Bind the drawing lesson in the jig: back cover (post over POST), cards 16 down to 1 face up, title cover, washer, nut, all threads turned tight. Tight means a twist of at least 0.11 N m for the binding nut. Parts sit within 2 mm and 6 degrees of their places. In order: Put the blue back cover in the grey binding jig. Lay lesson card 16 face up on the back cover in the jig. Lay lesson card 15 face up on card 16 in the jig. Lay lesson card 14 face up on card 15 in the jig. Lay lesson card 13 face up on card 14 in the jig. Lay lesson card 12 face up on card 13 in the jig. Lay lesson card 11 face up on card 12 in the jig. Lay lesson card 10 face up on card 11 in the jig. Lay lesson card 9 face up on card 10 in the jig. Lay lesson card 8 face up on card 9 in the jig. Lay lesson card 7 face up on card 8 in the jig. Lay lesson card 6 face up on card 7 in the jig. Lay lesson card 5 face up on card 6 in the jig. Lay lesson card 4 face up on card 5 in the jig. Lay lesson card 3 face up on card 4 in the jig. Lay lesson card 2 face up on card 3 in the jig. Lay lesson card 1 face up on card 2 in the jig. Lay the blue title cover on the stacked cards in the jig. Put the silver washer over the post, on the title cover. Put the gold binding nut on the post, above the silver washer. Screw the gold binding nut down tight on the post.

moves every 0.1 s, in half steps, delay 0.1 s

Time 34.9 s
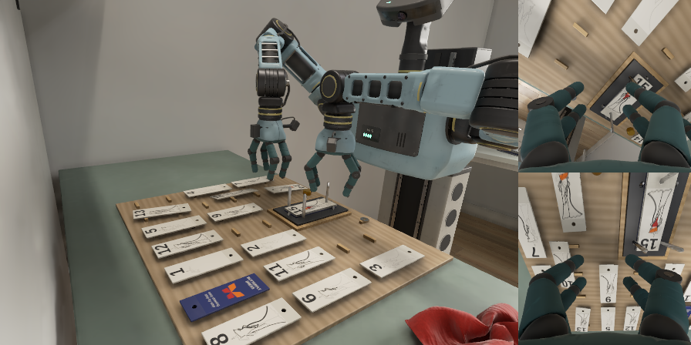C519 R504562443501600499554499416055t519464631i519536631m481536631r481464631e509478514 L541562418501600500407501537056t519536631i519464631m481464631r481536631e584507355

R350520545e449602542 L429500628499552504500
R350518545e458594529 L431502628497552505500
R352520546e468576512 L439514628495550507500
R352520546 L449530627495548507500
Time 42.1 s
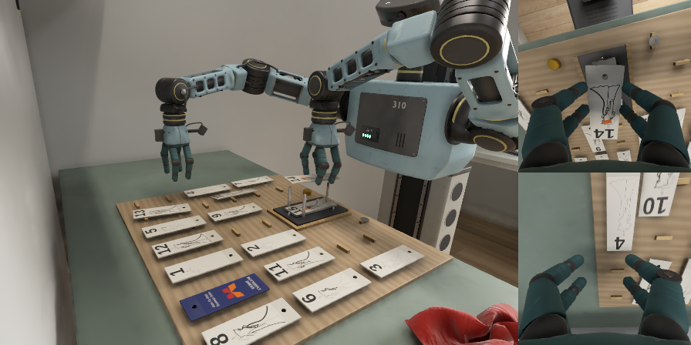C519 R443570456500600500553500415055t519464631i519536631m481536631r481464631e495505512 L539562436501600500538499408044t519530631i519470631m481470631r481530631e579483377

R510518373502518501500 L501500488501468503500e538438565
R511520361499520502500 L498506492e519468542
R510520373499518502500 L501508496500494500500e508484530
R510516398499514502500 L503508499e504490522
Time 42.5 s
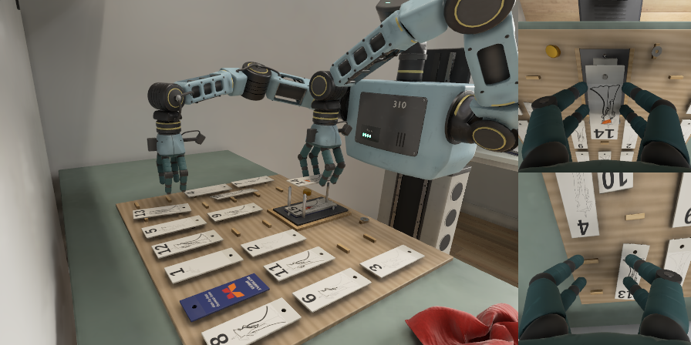C519 R444573437501600501545500411055t519464631i519536631m481536631r481464631e496508496 L539563435500600500554500416044t519530631i519470631m481470631r481530631e586469388

R509510431499510502500 Le502492518
R508504457 L502504501
hold
hold
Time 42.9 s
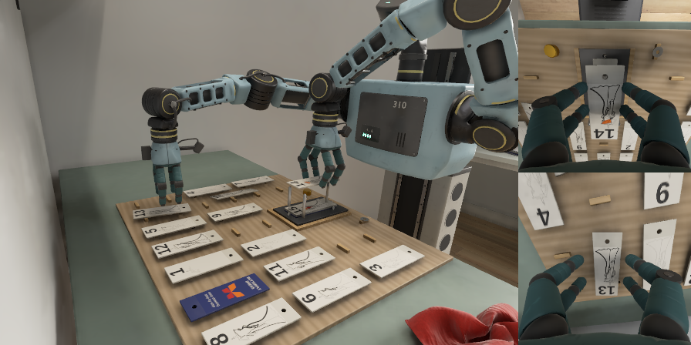C519 R445575426500600500540500408055t519464631i519536631m481536631r481464631e499513481 L539564435500600500554500416044t519530631i519470631m481470631r481530631e587467391

R504500498 L503502499
hold
hold
hold
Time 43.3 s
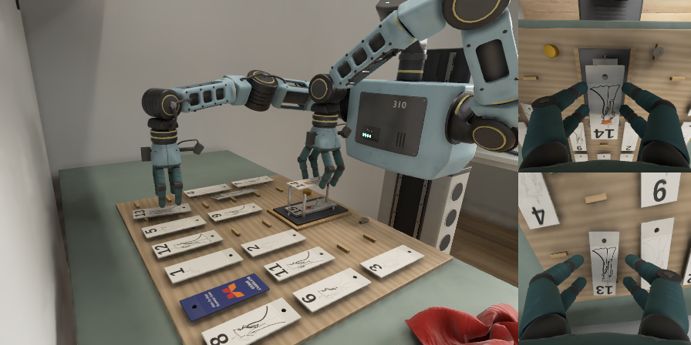C519 R445575425500600500540500408055t519464631i519536631m481536631r481464631e500514479 L539564435500600500554500416044t519530631i519470631m481470631r481530631e587467392

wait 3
R503498502
hold
hold
R503506502 L500500500
R503514502 L500504500
R502530501 L500506500
R502542501 L503510499
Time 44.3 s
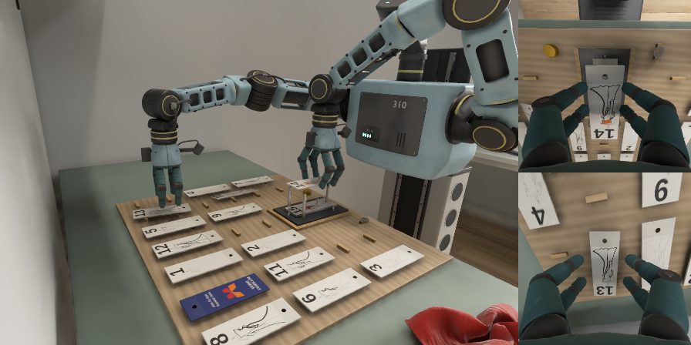C519 R445576426500600500540500408055t519464631i519536631m481536631r481464631e500514480 L539564435500600500554500416044t519530631i519470631m481470631r481530631e587467392

R503544499500502500500 L503514499
R504534501 L503516499
R504522501 L503514499
hold
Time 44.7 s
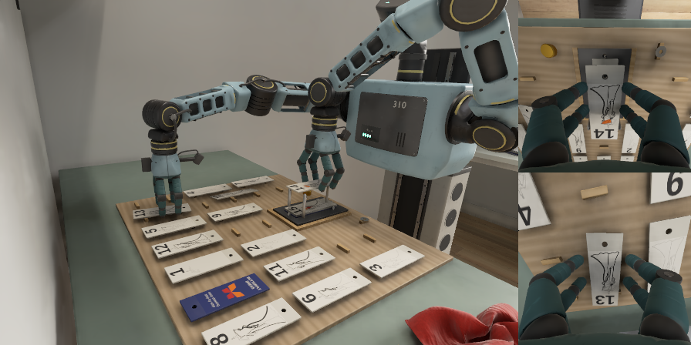C519 R445582426500600500539500408055t519464631i519536631m481536631r481464631e500518479 L539566435500600500554500416044t519530631i519470631m481470631r481530631e586468392

hold
hold
hold
Rt500505500i500495500m500495500r500505500 L502508501e498500511
R503500499 L502522501e495500521
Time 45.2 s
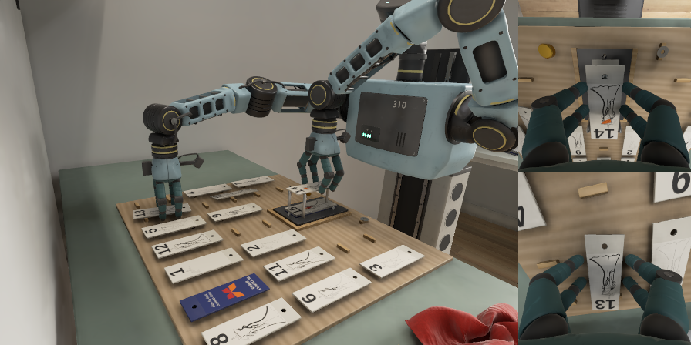C519 R445583426500600500539500408055t519464631i519536631m481536631r481464631e500518479 L539568435500600500554500416044t519530631i519470631m481470631r481530631e585468393

Rt500505500i500495500m500495500r500505500 L502544501e486504534
Rt500505500i500495500m500495500r500505500 L502560501e474512533
R503500502t500501500i500498500m500498500r500502500 L503560499
R503498502t500504499i500493499m500493499r500507499 L503550499t500496499i500506499m500506499r500494499
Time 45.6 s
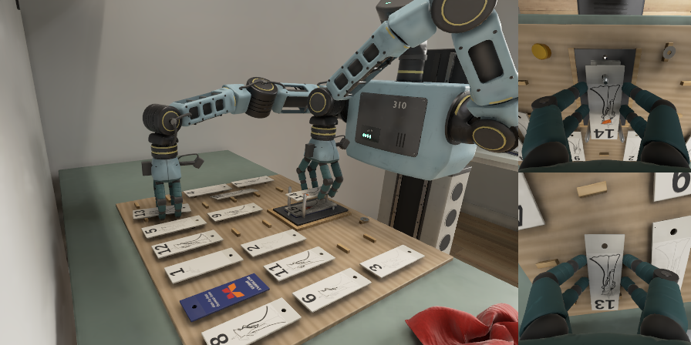C519 R445584425500600500539500408046t519470631i519531631m481531631r481469631e500519478 L539573435500600500554500416044t519530631i519470631m481470631r481530631e584469397

R503488502t500505499i500491498m500491498r500508498 L503532499t500499500i500502500m500502500r500498500
R509476501500498500500 L503518499t500501500i500499500m500499500r500501500
R525456503500496500500r500507499 Lt500503500i500497500m500497500r500503500
R547442506 L503500499t500505500i500495500m500495500r500505500
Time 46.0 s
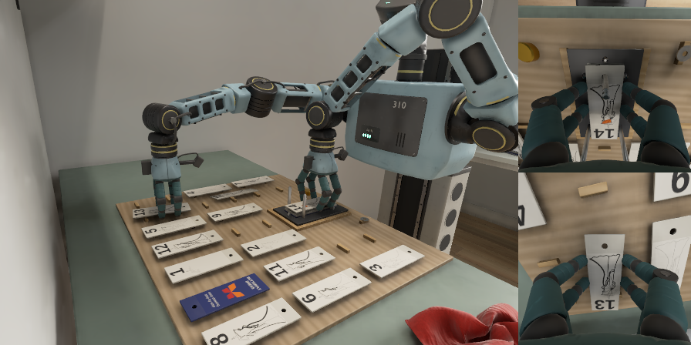C519 R445583425500600500539500408044t519470631i519530631m481530631r481470631e500518479 L539580435500600500554500416046t519531631i519469631m481469631r481531631e580471399

R579440509500494500500 L503486499
R611448511500494500500i500493499m500493499r500508499 L503470499
R632456513500492500500 L503438499
R642460513 L502412494
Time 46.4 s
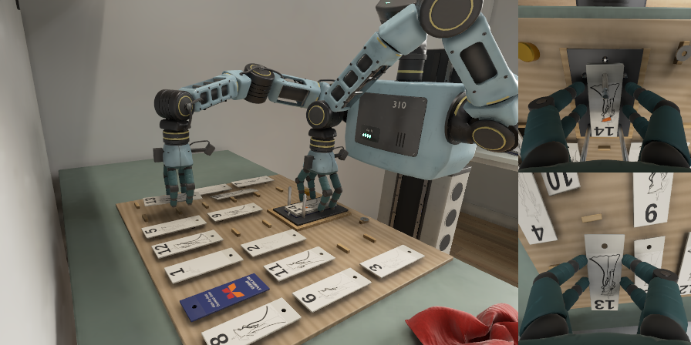C519 R454574426499600500542500409044t519470631i519530631m481530631r481470631e497508489 L539578435500600500554500416054t519535631i519465631m481465631r481535631e581470399

R645462512499492497500e510440560 L492406465
R646462513e513446548 L481420429
R645464512501492498500 L470448392
R645466512501492498500 L466472367
